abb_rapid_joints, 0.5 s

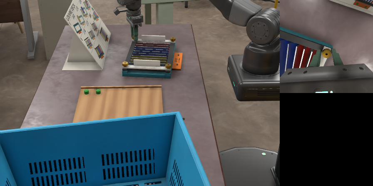R joints 36 71 45 0 64 -54, 587 -459 61, 0 0 -100, 32 -95 0, 33. Torso joints 481. Base. Camera 516 1531 951, 2 -85 -53, -100 -1 -2
MoveAbsJ [35.7,71.2,44.5,-0.1,64.1,-54.5], vmax, fine, tool0;
g_MoveTo 33.4;
Set_torso [481.2];
Set_base [0.0,0.0,0.0];

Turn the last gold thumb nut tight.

MoveAbsJ [35.7,71.3,44.2,0.0,64.4,-119.0], vmax, fine, tool0;
Set_base [0.1,0.0,0.0];
